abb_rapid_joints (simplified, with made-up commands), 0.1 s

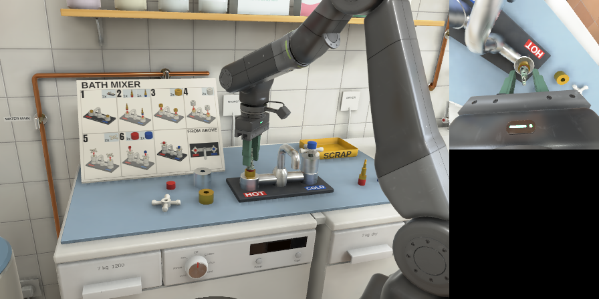R joints 14 34 81 0 65 -19, 534 -182 105, -1 0 -100, -9 100 0, 36. Torso joints 410. Base. Camera 71 589 471, 54 -76 -36, -81 -59 3
MoveAbsJ [13.5,33.7,81.1,-0.1,65.4,-18.5], v10, fine, tool0;
g_MoveTo 36.0;
Set_torso [409.9];
Set_base [0.0,0.0,0.0];

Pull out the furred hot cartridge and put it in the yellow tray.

MoveAbsJ [13.6,34.0,81.6,-0.1,64.5,-18.6], v60, fine, tool0;
Set_base [-0.1,0.2,0.0];
